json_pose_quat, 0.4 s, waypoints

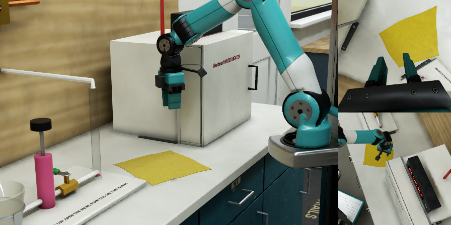R 535 -402 179, -1 0 -100, -13 99 0, 36. Camera 976 1261 610, -24 -93 -26, -97 26 -1
{"arm": {"position": [0.535, -0.402, 0.179], "rotation": [0.003, 0.064, -0.998, -0.002], "gripper": 0.036}}

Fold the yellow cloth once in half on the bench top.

{"arm": {"position": [0.625, -0.422, 0.049], "rotation": [0.001, 0.181, -0.984, -0.001], "gripper": 0.023}}
